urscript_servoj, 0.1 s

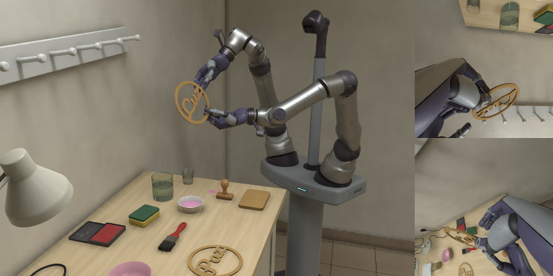R joints -44 33 54 -48 74 153, 612 -25 408, 74 52 -43, 22 -79 -57, 28, tips 16 29 137, 24 73 138, 6 74 137, -14 74 134. L joints -12 23 100 132 33 63, 630 37 315, 84 -15 51, -21 79 57, 0, tips 17 -42 137, 23 -58 138, 6 -57 137, -12 -54 134. Camera 1548 1228 732, -57 -75 -32, -79 61 -1
servoj([-0.7728, 0.5768, 0.9446, -0.8414, 1.2869, 2.6617]) # right
rq_move(188) # right
set_thumb([0.016, 0.029, 0.137]) # right
set_index([0.024, 0.073, 0.138]) # right
set_middle([0.006, 0.074, 0.137]) # right
set_ring([-0.014, 0.074, 0.134]) # right
servoj([-0.2044, 0.4003, 1.7418, 2.3051, 0.5822, 1.0968]) # left
rq_move(255) # left
set_thumb([0.017, -0.042, 0.137]) # left
set_index([0.023, -0.058, 0.138]) # left
set_middle([0.006, -0.057, 0.137]) # left
set_ring([-0.012, -0.054, 0.134]) # left

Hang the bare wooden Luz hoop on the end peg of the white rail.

servoj([-0.7784, 0.5997, 0.9119, -0.8548, 1.3084, 2.6562]) # right
rq_move(187) # right
set_middle([0.005, 0.074, 0.137]) # right
servoj([-0.2035, 0.4006, 1.7415, 2.3043, 0.5831, 1.0974]) # left
set_thumb([0.017, -0.062, 0.129]) # left
set_index([0.022, -0.044, 0.132]) # left
set_middle([0.005, -0.054, 0.136]) # left
set_ring([-0.012, -0.051, 0.133]) # left
